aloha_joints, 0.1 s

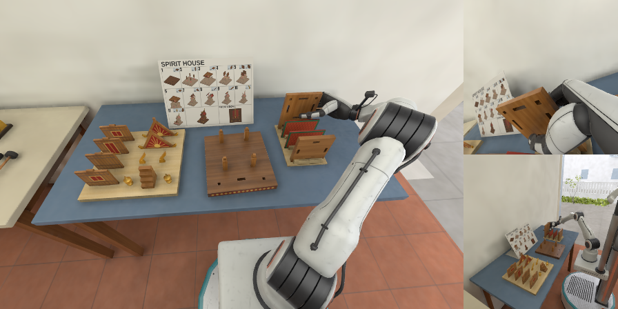R joints 44 48 74 41 104 -78, 668 -206 93, -1 94 -34, 100 1 0, 37, tips 22 37 177, 30 96 178, 6 96 178, -18 97 173, -39 100 155. Torso joints 354. Base. Head -4 51. Camera 18 149 615, 63 -4 -78, -7 -100 0
[0.763, 0.841, 1.293, 0.721, 1.819, -1.355, 0.27, 0.022, 0.037, 0.177, 0.030, 0.096, 0.178, 0.006, 0.096, 0.178, -0.018, 0.097, 0.173, -0.039, 0.100, 0.155, 0.354, 0.000, 0.000, 0.000, -0.069, 0.889]

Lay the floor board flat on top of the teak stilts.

[0.763, 0.842, 1.291, 0.719, 1.821, -1.354, 0.24, 0.022, 0.041, 0.177, 0.030, 0.092, 0.178, 0.006, 0.093, 0.178, -0.018, 0.093, 0.173, -0.039, 0.096, 0.155, 0.354, 0.000, 0.000, 0.000, -0.070, 0.889]
